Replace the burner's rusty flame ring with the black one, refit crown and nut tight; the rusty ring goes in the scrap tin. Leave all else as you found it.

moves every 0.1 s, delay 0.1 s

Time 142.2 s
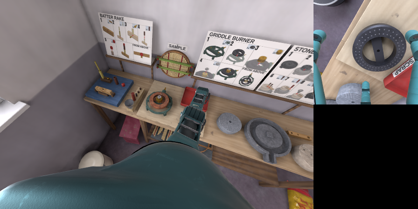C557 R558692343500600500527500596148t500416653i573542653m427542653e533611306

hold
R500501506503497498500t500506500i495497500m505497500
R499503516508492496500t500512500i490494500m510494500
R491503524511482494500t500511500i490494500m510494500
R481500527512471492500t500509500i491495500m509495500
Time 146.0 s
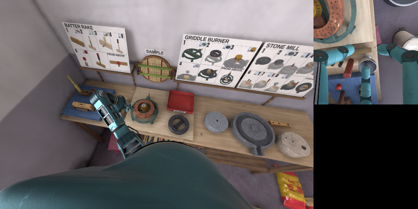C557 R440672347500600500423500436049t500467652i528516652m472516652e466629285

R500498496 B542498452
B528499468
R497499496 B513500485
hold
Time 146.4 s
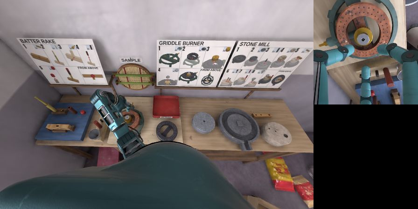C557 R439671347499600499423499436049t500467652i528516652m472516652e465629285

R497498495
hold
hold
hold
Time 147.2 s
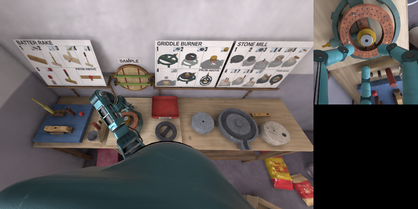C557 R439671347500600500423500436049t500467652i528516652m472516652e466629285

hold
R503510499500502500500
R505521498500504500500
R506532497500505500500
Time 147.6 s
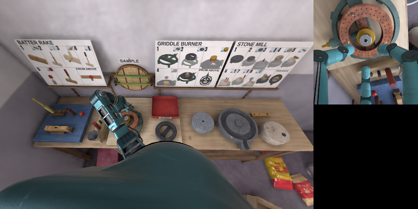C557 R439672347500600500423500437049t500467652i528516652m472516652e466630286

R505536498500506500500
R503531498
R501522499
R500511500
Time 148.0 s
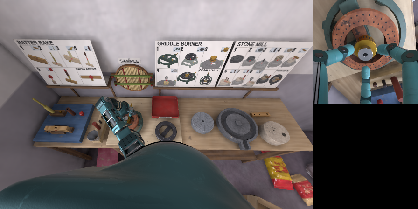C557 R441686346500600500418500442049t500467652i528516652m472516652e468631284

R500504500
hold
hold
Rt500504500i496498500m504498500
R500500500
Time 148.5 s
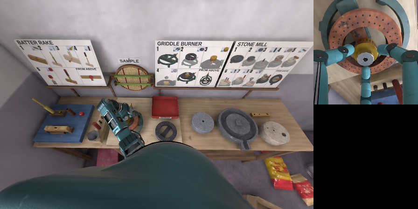C557 R441688346500600500418500442049t500467652i528516652m472516652e468631284

Rt500504500i496498500m504498500
Rt500504500i496498500m504498500
Rt500504500i496498500m504498500
Rt500504500i496498500m504498500
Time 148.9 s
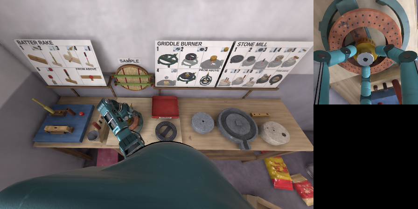C557 R441689346500600500418500442039t500472652i524514652m476514652e468631284

Rt500504500i496498500m504498500
Rt500504500i496498500m504498500
Rt500504500i496498500m501500500
Rt500499500i496498500
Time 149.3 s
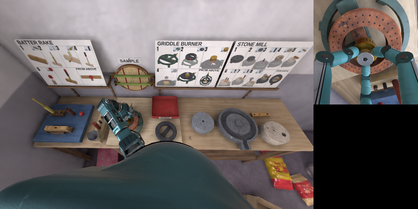C557 R441688346500600500418500442030t500477652i520511652m479512653e468631284

Rt500507497i491495496m510494496
Rt500519491i477487486m525485486
Rt500525487i471483479m531482479
Ri472484480
R500499500500488500500
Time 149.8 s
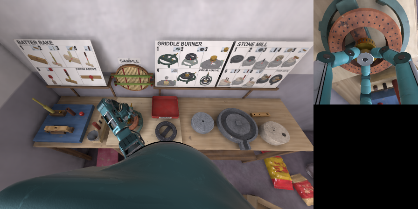C557 R441689346500600500419500442025t500479652i517510652m481511652e468631284

R500499500500466500500t500525486i471483479m531482478
R500499500500448501500t500524487i472484480m530482479
R500499500500441501500t500525486i471483479m531482478
R500499500500441500500t500528484i468481475m534480474
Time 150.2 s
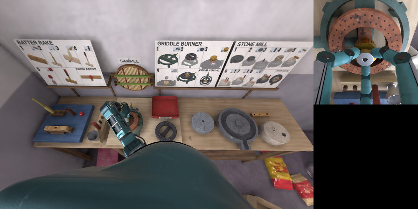C557 R441689346500600499457499410025t500479652i517510652m481511652e472636279

R500500500500441500500t500531481i465480471m537478470
R499499500501453501500t500532480i463479469m538477468
R499499500501475501500
Rt500529482i465480472m536479471
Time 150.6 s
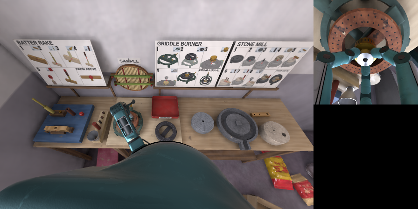C557 R441689346500600500528500404025t500479651i517510651m482511652e480640274

Rt500530482i465480471m537478470
Rt500531480i463479469m538477468
R499499499t500517492i479488487m522487487
R500499497t500499500i499500500m501500500
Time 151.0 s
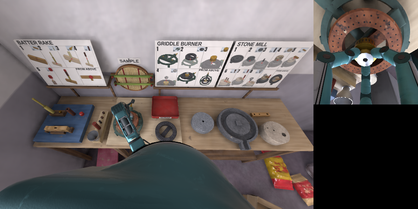C557 R441689346500600500530500405025t500479651i517510651m481511652e481640273

R500499495i501500500m499500500
R501499493t500499500i501501500m499501500
R502499491t500500499i501501499m498501499
R503499490t500500499i502501500
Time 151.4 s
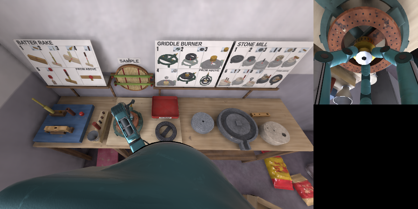C557 R442688345499600500530501405031t500473653i519511652m480511652e482641272

R500500488t500495498i509505500m492504500
R494500486t500496499i509505501m492504501
R491500483t500498498
R494501479i504502500
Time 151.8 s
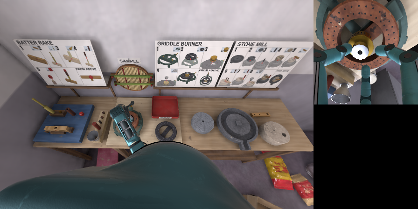C557 R440688341499600500530501405049t500463653i526515652m473515652e482642270

R503501478t500503498i502501500
R512501480t500505499
R520500488t500505499
R526501498t500506500
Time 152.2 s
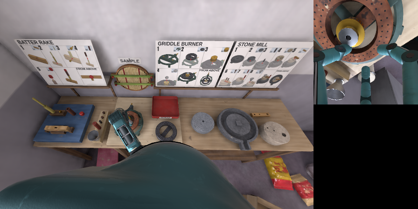C557 R441688333499600500531501405052t500463652i528516652m472516652e485643265

R527501510
R518501519
R505501523t500496502
R493501521t500494502
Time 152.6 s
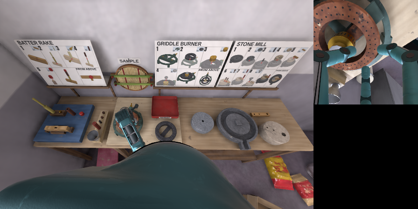C557 R448688337499600500530500405046t500471651i528516652m472516652e486644264

R485500516t500492502
R480501509t500491502
R477501499t500493502
R480501491
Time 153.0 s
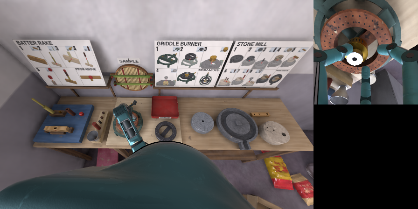C557 R444688343500600500529500404052t500463653i528516652m472516652e483642270

R487500485
R495499481t500502499
R504500480t500503499
R512500482t500505499
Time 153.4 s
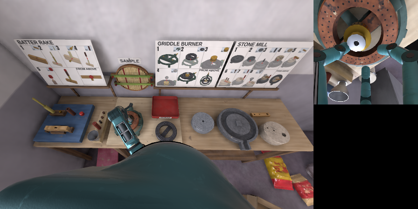C557 R439688337500600500530500404055t500459654i528516652m472516652e483642268

R520501488t500508498
R526500498t500508498
R529500510t500507498
R520500520
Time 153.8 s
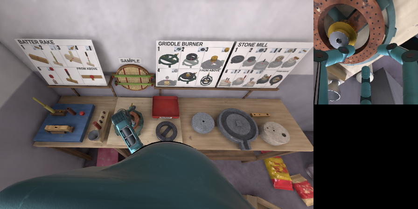C557 R446688334500600500531500405047t500470651i529516652m472516652e488644264

R507501524t500498501
R493501522t500496502
R484500515t500495502
R480500507t500494502
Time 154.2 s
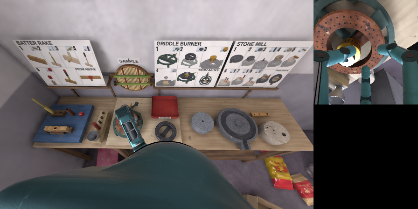C557 R447688341500600500529500404047t500471651i529516652m472516652e485643267

R478500498t500495501
R480500491t500499500
R486500485
R493500480t500503500
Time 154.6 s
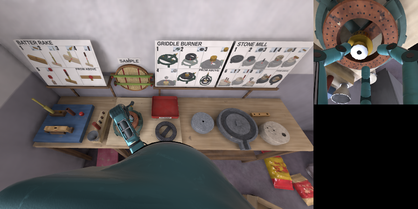C557 R440687341500600500529500404053t500462653i529516652m472516652e482641270

R504500480t500504499
R513500481t500506499
R520500488t500507499
R527500498t500507499
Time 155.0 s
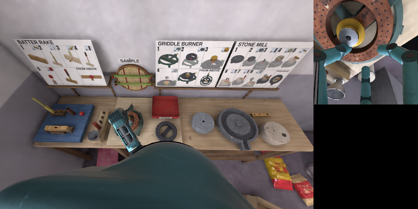C557 R441687333499600500530500405052t500463653i529516652m472516652e485643265

R527500510t500503499
R518501519
R504501523t500497500
R492500521t500496501
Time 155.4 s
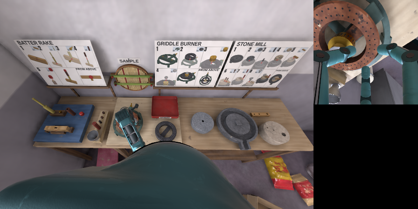C557 R448687337500600500530500404046t500471651i529516652m472516652e486644264

R485499515t500494501
R480499508t500493502
R479499502t500493502
hold
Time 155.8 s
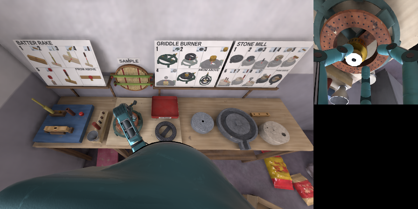C557 R444687343500600500529500404052t500464653i529516652m472516652e483642270

R495500498
Rt500502500
R502500499
R499500497t500503499
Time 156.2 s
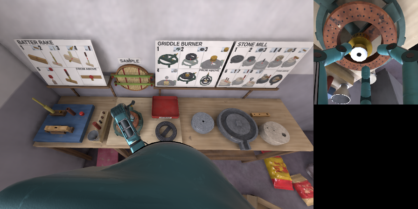C557 R442687343500600500529500404053t500462654i529516652m472516652e482641271

R492500493t500504499
R490500486t500505498
R493500481t500506498
R502500479
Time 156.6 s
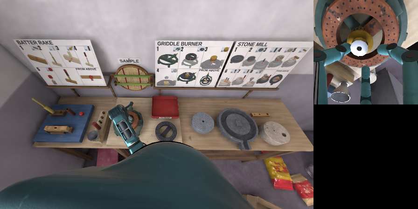C557 R440687339500600500529500404053t500461653i529516652m472516652e482642269

R512500480t500508498
R521500486t500509498
R527500497
R525500510t500502500
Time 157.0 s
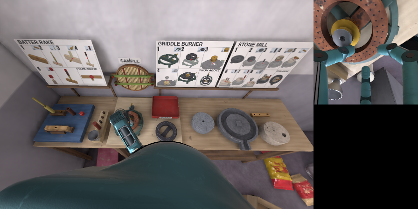C557 R444687333500600500530500405047t500470651i529516652m472516652e486644264

R515500519t500499501
R503500522t500496501
R492500520t500495502
R485500514t500493502
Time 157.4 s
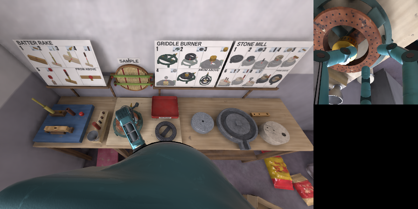C557 R448687339500600499529499404046t500472651i529516652m472516652e486643266

R480499508t500492502
R476500499t500493502
R478501491t500497501
R485500485
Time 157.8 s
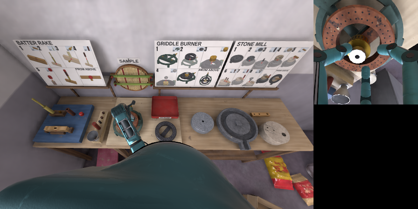C557 R442687342500600500529500404053t500462654i529516652m472516652e482641270

R494499481t500502499
R504499480t500504499
R512500481t500505499
R520501488t500508498
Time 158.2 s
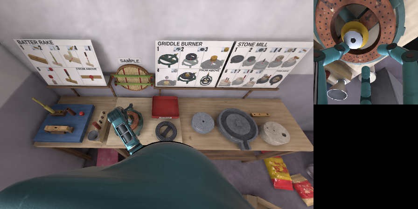C557 R440687335499600500530500405055t500459654i529516652m472516652e483643267

R527501498t500509498
R528500510
R518500520
R505500524t500497501
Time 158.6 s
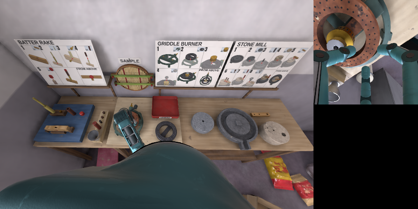C557 R448687335500600500530500405047t500470651i529516652m472516652e487644264

R492501521t500496501
R484500514t500495502
R480499507t500494502
R481500501
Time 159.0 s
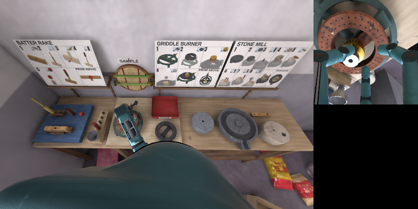C557 R446687342500600500529500404050t500466653i529516652m472516652e484642269

hold
hold
Rt500502499
Rt500503499
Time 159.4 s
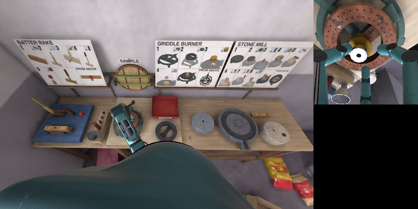C557 R442687343500600500529500404052t500463653i529516652m472516652e483641271

R498500497t500504499
R492499493t500505499
R490499487
R492500482t500506498
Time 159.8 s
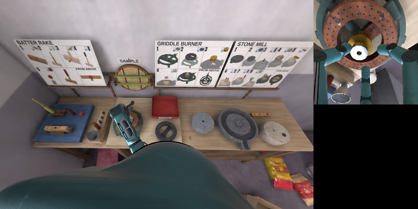C557 R440687341500600500529500404052t500462653i529516652m472516652e482641270

R500500480t500507498
R509500479t500508498
R518500485t500508498
R524500493t500507498
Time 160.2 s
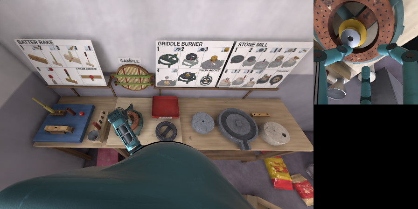C557 R441687334499600500530500405050t500466652i529516652m472516652e484643266

R525500505t500502500
R518500514t500499501
R512500516t500497501
R510500511t500495501
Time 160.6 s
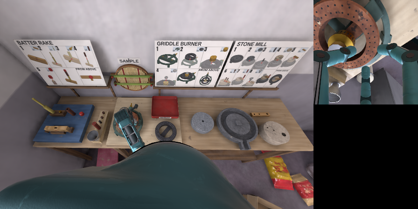C557 R448687336499600500530500404046t500472651i529516652m472516652e486644264

R505500511t500495501
R495500518t500498501
R483500522
R474501518
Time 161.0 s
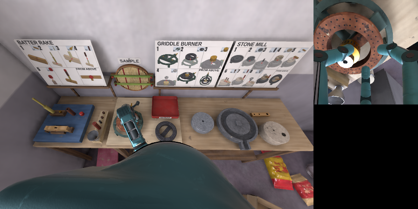C557 R449687343500600500529500404050t500467652i529516652m472516652e486643268

R475502511500512500500
R486501504500534500500
R496500500500552500500
R500499500501559500500
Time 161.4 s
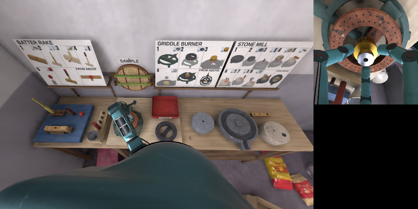C557 R442688346500600499500499400049t500467653i529516652m472516652e480639274

R500499501501560500500
R500499501500560499500
R500500501500547499500
R499499501500525499500
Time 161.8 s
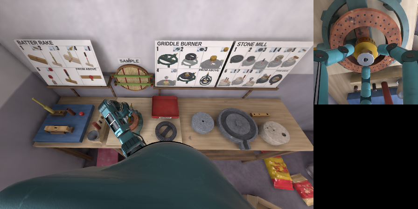C557 R441687346499600500426500433049t500467653i529516652m472516652e470634281

R500500499
hold
R501500499
hold
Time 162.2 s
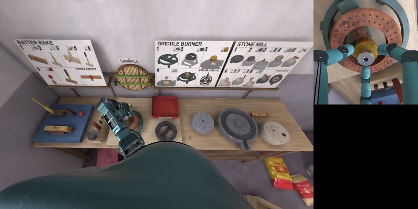C557 R441687346500600500418500443049t500467653i529516652m472516652e468631284

hold
R499500501
hold
R500500500
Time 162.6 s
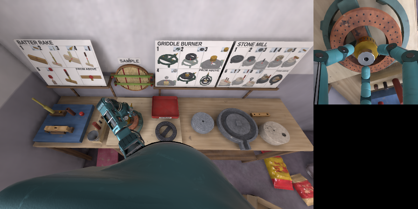C557 R441687346500600500418500442049t500467653i529516652m472516652e468631284

hold
hold
Rt500505500i496498500m504498500
hold
Rt500505500i496498500m504497500
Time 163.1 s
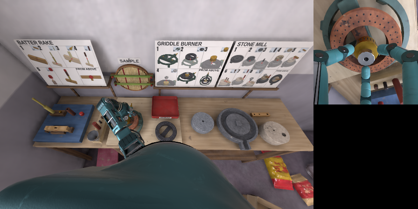C557 R441687346500600500418500442048t500468653i528516652m472516652e468631284

Rt500505500i496498500m504497500
Rt500505500i496498500m504498500
Rt500505500i496498500m504497500
Rt500505500i496498500m504497500
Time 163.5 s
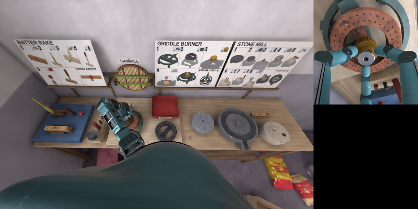C557 R441687346500600500418500442035t500475653i523513652m478513653e468631284

Rt500505500i496498500m504497500
Rt500501500i500500501m505497500
Rt500509496i490494495m510494495
Rt500517491i479488487m521488487
Rt500519490i477487486m522488486
